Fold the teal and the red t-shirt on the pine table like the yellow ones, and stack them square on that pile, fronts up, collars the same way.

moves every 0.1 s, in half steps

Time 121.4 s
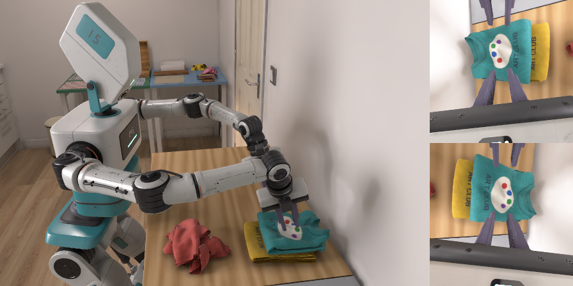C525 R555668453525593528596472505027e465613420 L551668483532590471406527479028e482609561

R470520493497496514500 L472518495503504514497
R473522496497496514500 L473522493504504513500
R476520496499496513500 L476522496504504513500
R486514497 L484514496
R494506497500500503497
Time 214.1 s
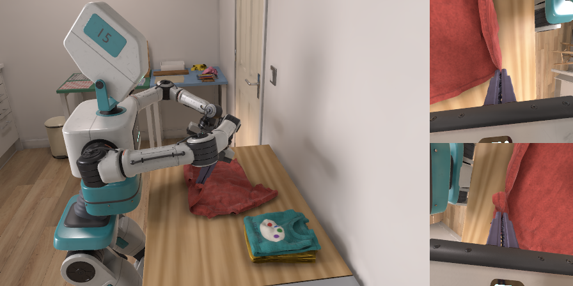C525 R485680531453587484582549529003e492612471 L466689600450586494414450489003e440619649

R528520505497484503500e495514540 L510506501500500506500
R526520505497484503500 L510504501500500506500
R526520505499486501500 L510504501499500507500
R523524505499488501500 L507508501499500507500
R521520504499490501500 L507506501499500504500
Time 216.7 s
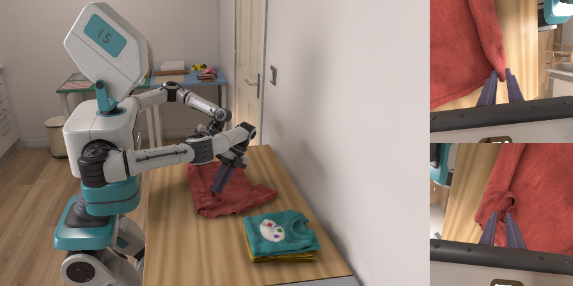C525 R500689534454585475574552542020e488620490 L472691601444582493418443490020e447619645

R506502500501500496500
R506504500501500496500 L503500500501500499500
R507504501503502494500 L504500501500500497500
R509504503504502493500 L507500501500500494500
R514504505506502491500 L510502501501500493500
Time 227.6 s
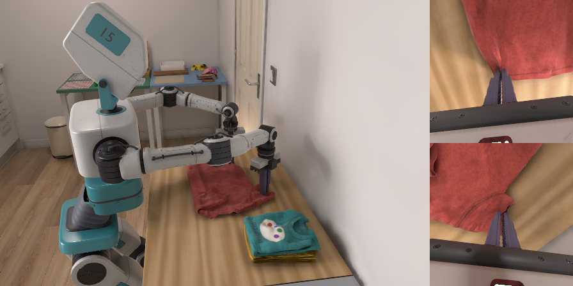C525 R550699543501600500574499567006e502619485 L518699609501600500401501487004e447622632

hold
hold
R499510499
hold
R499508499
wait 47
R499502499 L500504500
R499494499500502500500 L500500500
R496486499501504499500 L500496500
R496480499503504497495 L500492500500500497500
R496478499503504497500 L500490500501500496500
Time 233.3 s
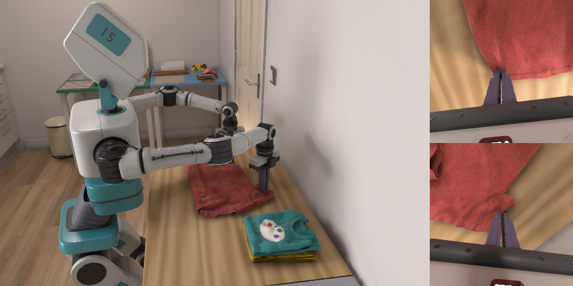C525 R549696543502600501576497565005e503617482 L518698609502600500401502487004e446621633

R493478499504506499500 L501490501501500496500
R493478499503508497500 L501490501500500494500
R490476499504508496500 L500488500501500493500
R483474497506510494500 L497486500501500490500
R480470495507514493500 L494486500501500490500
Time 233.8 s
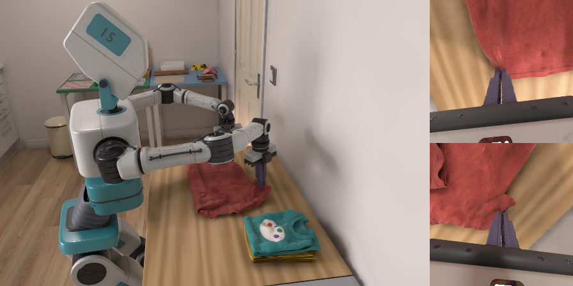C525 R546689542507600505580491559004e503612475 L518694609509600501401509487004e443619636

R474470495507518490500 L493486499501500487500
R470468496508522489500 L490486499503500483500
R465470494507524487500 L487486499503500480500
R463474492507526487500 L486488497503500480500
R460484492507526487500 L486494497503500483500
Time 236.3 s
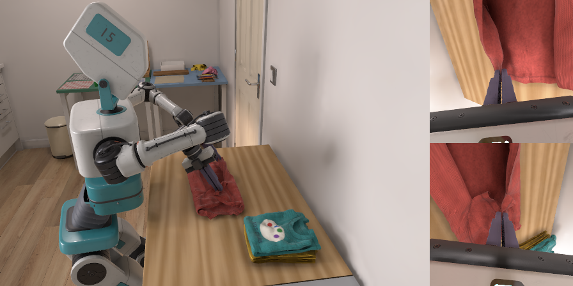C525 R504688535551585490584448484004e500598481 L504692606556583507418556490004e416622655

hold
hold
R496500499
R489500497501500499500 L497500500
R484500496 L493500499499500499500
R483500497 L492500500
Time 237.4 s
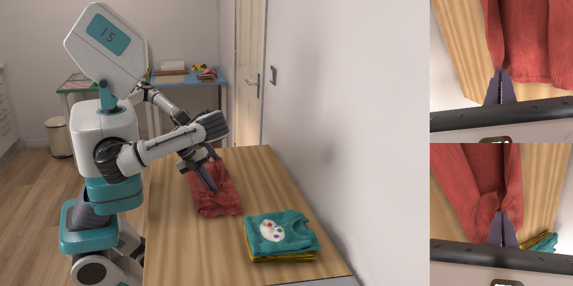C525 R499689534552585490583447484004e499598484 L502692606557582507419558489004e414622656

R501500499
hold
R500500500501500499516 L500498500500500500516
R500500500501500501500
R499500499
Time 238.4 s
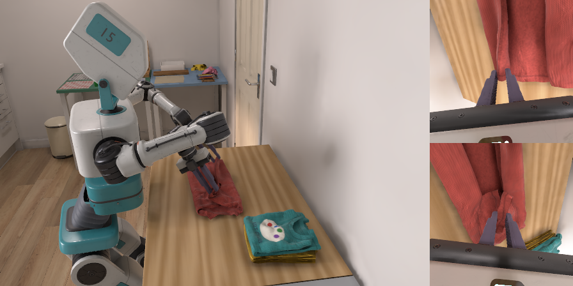C525 R498689534549587491585451483020e500598481 L501692606555583507417556490020e414621656

R487502502502500510500 L492500500499500504500
R482504502502500513500 L487502499499500507500
R479504502503500514500 L484502496499500510500
R476504502503500517500 L483502495499500513500
R473504502503500517500 L482502496499500513500
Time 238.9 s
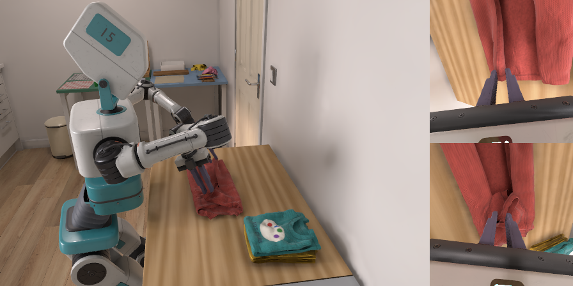C525 R492690534537593493591463482020e501600478 L497692605548588506413548490020e415620656

R473504502503500517500e503502486 L480500497497500511500
R473502502503500517500 L480500497499500510500
R475500503503500517500 L480500497500500511500
R473502502503502517500 L480502495499500513500
R472502500503502517500 L479500496499500513500
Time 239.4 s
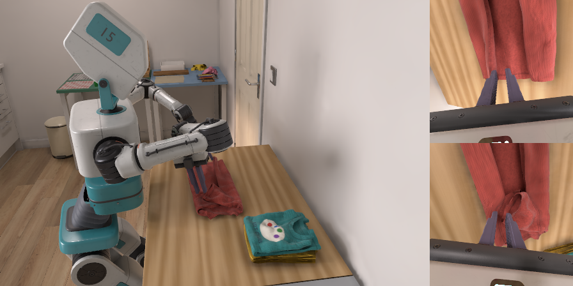C525 R485690535522597496596478481020e501601474 L492692604538592505408538489020e415618655

R472500500503502517500 L479500496499500513500
R472500500503502517500 L476500496499500513500
R470502502503502517500 L476500496497500514500
R468500502503504517500 L476500496497500514500
R475500500502502513500 L482500496499500510500
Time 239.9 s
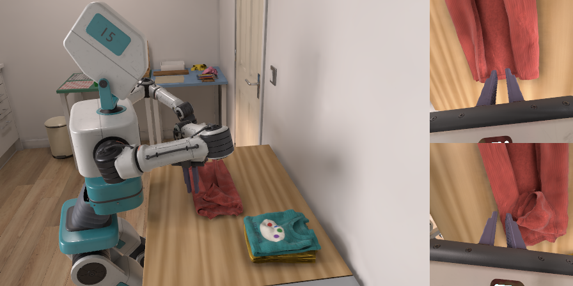C525 R477690535507600499597493478020e502605470 L485692603527596503404527489020e416617655

hold
R497500500501500501500
L500500500
hold
R501496499500502500500 L503496500499500501500
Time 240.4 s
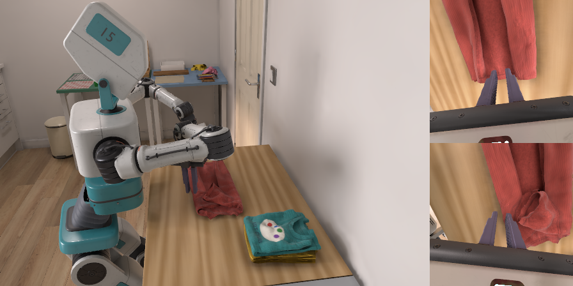C525 R476690535505600500597495478020e503605469 L485692603525597503404526489020e416617655

R501490496500504503500 L510488501499498504500
R503486494500506503503 L517482503499498507500
R504484493500506503500 L518482504499500510500
R504482490500508503500 L520484505499500510500
R505482489501510504500 L524486504499500510500
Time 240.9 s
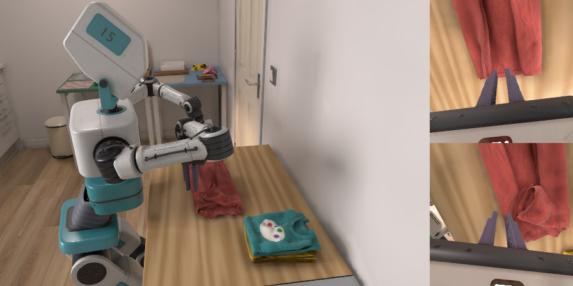C525 R477686533502600500596498471023e502604465 L490688604518598502402518488020e421615653

R508484489501510504504 L527490504499500510500
R510486487500512503500 L530494507497500511500
R510488487499514501500 L534500508499500513500
R513490487499516501500 L543502508499500513500
R520492486500518503504 L545502508499500513500
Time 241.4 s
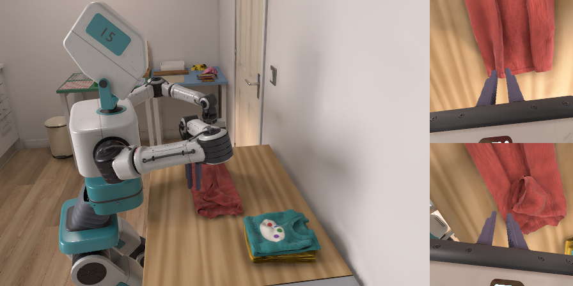C525 R480683530500600500591500459028e501603460 L499687606506600500401506487020e431614647

R528494483500520500500 L545504508499500513500
R535494481500524500500 L538506506499500510500
R544494481500526500500 L531510505
R549496481500528500505e492496470 L524518504
R553496482500530500500 L518526504e514506488
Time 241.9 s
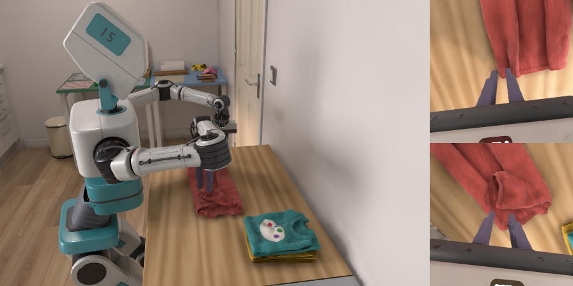C525 R491681525499600500579501439033e500603451 L508690607500600500401500487020e440616639

R552496484499532499500 L514528503
R551498485499530499500 L507520501
R548500488500528500504 L493514499
R542500491500528500500 L479508496
R538502492499526499500 L467506493
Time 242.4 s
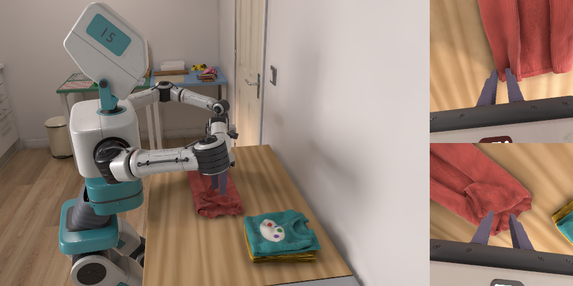C525 R504681521499600500559500419037e499604447 L506695607500600500401500488020e440617639

R534504494500524497500 L460502492
R534506494501524499500 L459502494
R531508494500524500500 L463500492
R530510495500522500503 L467500493
R525512497500520500500 L469500495500498503500
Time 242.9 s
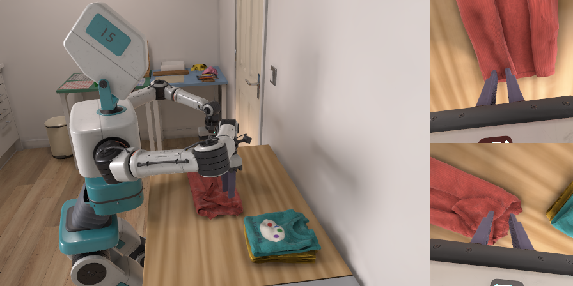C525 R513683519500600500540500408037e499605446 L496695605500600500401500487020e434617645

R525512497500520500504 L470500493
R524512498499520499500 L472500492500498500500
R521512498499518499500 L473500493500498500500
R518512498501516499500 L474498495500496500500
R517512500501514499500 L476498496
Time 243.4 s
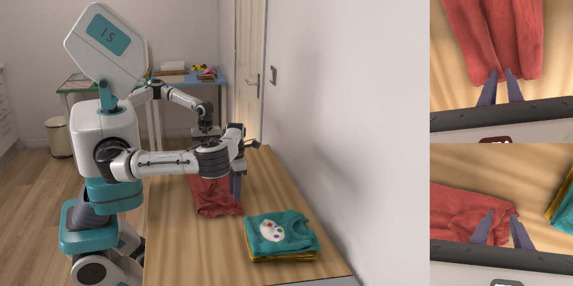C525 R518686519500600500523500403041e499607447 L489695603500600500401500484020e430617648

R517512500500514500500 L479500496
R511508503500510500500 L484500496499498501500
R506504500 L491500497
hold
hold
hold
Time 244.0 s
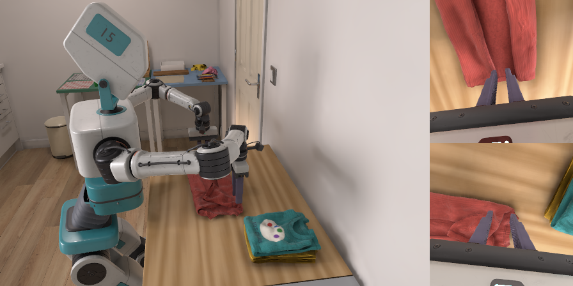C525 R520688519500600500518500402041e500608447 L486695603500600500401500484020e428617649

L496494499500498500500
L493486496500496500500
L490482493500494500500
L489482489501494501503
L488482486503492500500
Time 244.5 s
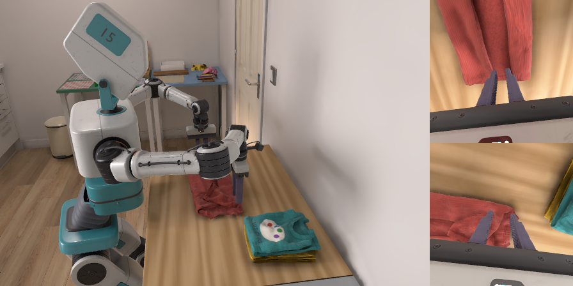C525 R520688519500600500518500402041e500608447 L484691601500600500402500480020e427615649

L488482483500490500500
L488486480499486499500
L485488475499484499500e504488496
L484488465497480500500e506486494
Re500496503 L482488455496476499504
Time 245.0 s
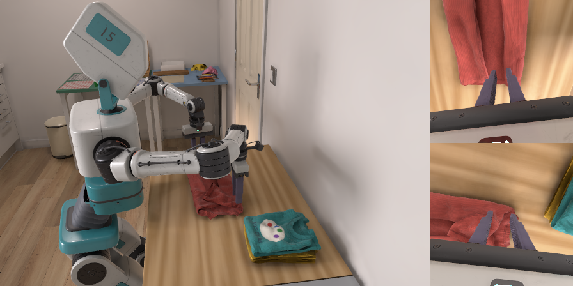C525 R520688519500600500518500402041e500608447 L480687595501600499406500466023e427612649

L484488445494472497500
L483488437494468497500
L483492431491466497500
L486492428493464496505
L490492427493462496500
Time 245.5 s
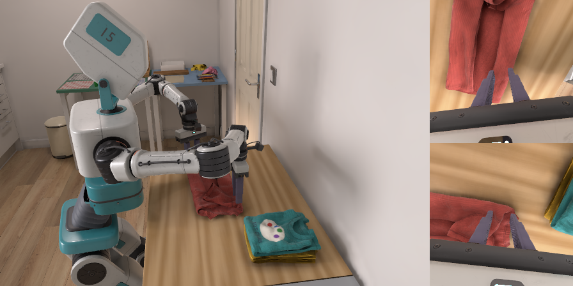C525 R520688519500600500518500402041e500607447 L475684578505600495420500440032e433610645

L496494427493462493500
L502498429493462493500
L506500433494464494504
L509500433494464494500
L510500432496464493500
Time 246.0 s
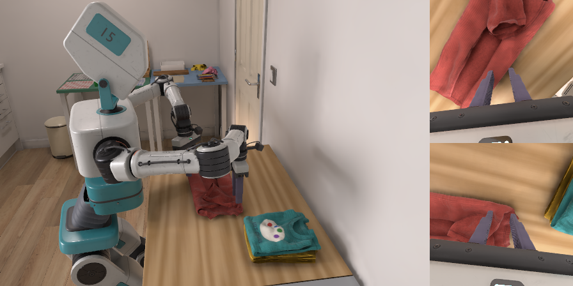C525 R520688519500600500518500402041e500607447 L476684558512599492446500416036e444609634

L510500432496464493500
L512500433496464493503e541488440
L510500435497464494500e540486436
L510500438498466493500e537490433
L510500440498470493500e533494432
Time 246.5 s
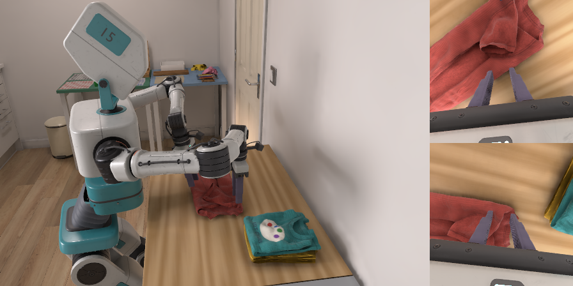C525 R520688519500600500518500402041e500607447 L478684540521598496476501403039e455606617

L510500446497472494500e526494439
L510500449499476496500
L509502453499478496503
L509506459499480496500
L511508463500482497500
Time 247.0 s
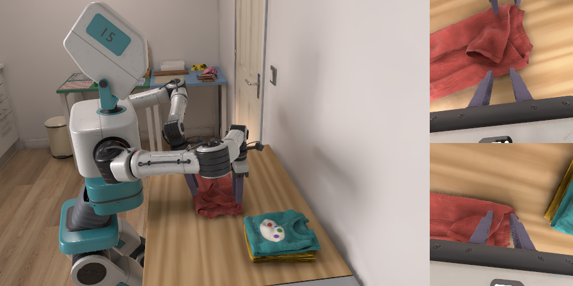C525 R520688519500600500518500402041e500607447 L481684527525597500499500400039e461605601

L511510466500484497500
L511510469500486497500
L511510472500486497500
L511510474500488497500
L510510476499490499500
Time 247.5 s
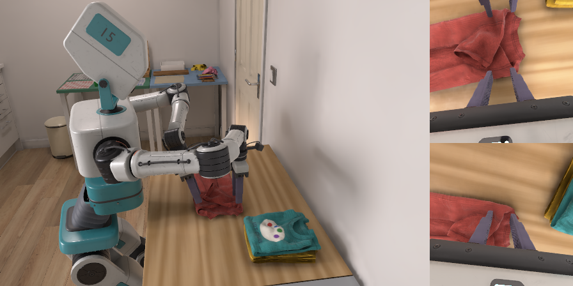C525 R520688519500600500518500402041e500607447 L484687518527596504513501401042e463607589

L508510480500492500500
L504506487500494500500
hold
hold
hold
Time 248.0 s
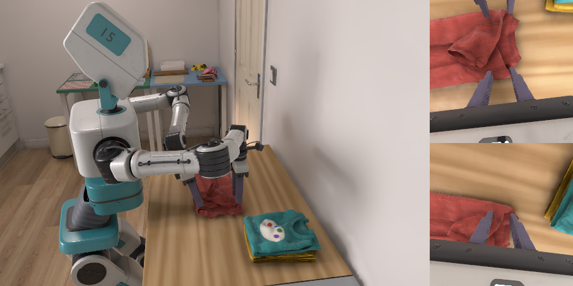C525 R520688519500600500518500402041e500607447 L485688515527596505518500402042e463608585

R500510500 L500508500
R500522500 L500518500
R500530500 L501526499
R500532500500502500500 L501528499
R500532500 L500526497499502499500
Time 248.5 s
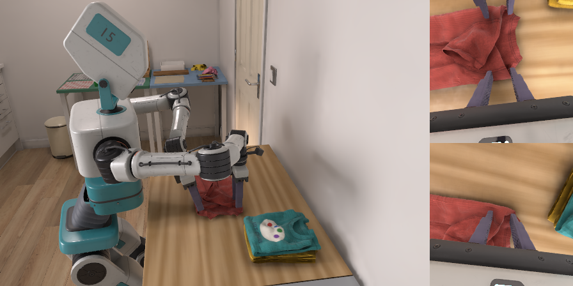C525 R520693519500600500517500402041e500610448 L485693515527596505518500402042e464611585

R500526500 L499522499
R499514501
L499504499
R500500500
hold
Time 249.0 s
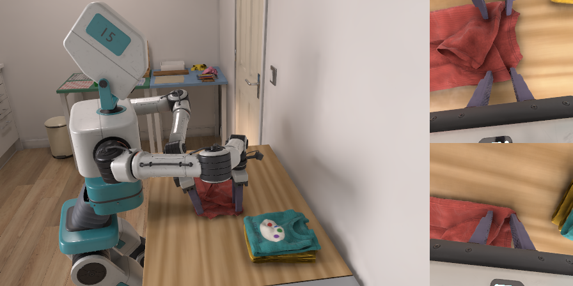C525 R520697519500600500517500401041e501611448 L485696515528596504517500401042e464612585

hold
R500502500 L500502500
R500506500 L501504501
R500506500
R500506500
R500506500 L501502499
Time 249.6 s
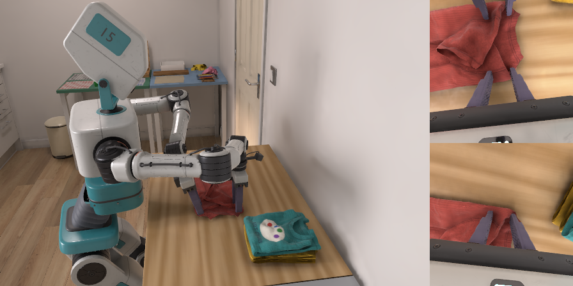C525 R520698519500600500517500401041e501612448 L485697515528596504517500401042e464612585

L501504499
R500504500
R500506500499500501497 L501504501500500500497
R500506500499500501496
R499506501500500500505 L501502504500500500495
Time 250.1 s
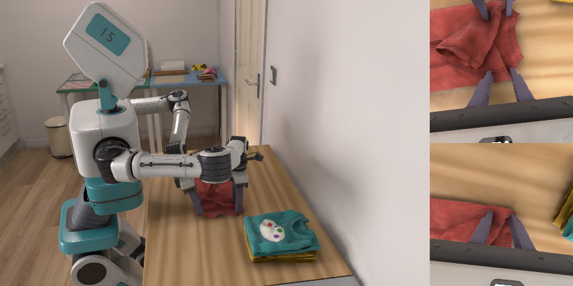C525 R520698519500600500517500401041e501612449 L485697515528596505517500401042e464613584

R500506503 L501502504
R500508503500500500504 L501504504500500500497
R499508501497500500507
R499508501497500500506 L500504503500500500497
R500508503 L501506504
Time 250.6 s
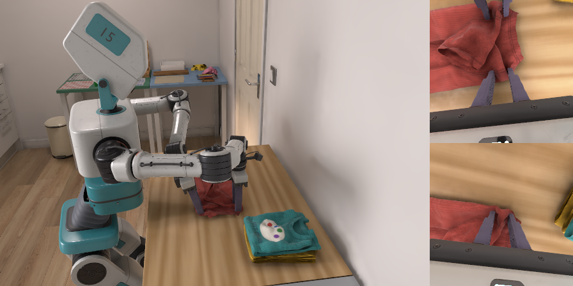C525 R520698520500600500517500401031e501612450 L485698516528596505517500401031e464613585

R500508500500500500497 L501506504500500500496
R500508503 L500504506
R500508503499500501497 L501506504500500500497
L501506504
R500506500499500501496 L501504504499500501497
